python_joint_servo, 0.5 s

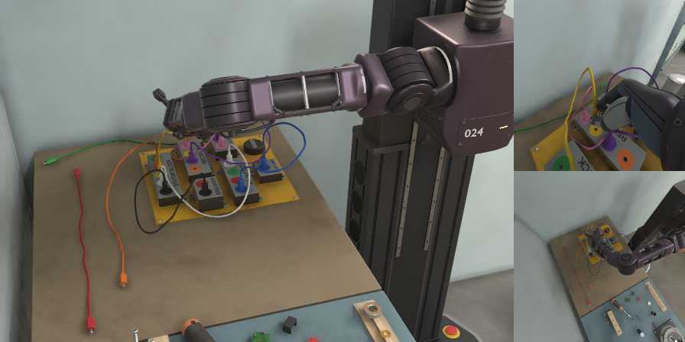R joints 153 88 57 88 23 26 -44, -327 -478 82, -59 -25 -77, -40 92 0, 1, tips 12 30 104, 15 49 107, 6 38 53, -8 36 47, -19 35 42. Torso joints 639. Base. Camera 978 -711 829, -80 25 -55, 30 95 -1
arm.servo_j([2.665, 1.539, 0.999, 1.536, 0.397, 0.457, -0.774])
arm.gripper.move(0.001)
arm.move_thumb(0.012, 0.030, 0.104)
arm.move_index(0.015, 0.049, 0.107)
arm.move_middle(0.006, 0.038, 0.053)
arm.move_ring(-0.008, 0.036, 0.047)
arm.move_little(-0.019, 0.035, 0.042)
torso.move(0.639)
base.move(0.000, 0.000, 0.000)

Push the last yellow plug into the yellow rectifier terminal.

arm.servo_j([2.665, 1.534, 0.999, 1.542, 0.398, 0.455, -0.779])
arm.gripper.move(0.000)
arm.move_thumb(0.013, 0.043, 0.099)
arm.move_index(0.015, 0.035, 0.101)
arm.move_ring(-0.009, 0.035, 0.047)
arm.move_little(-0.018, 0.035, 0.043)
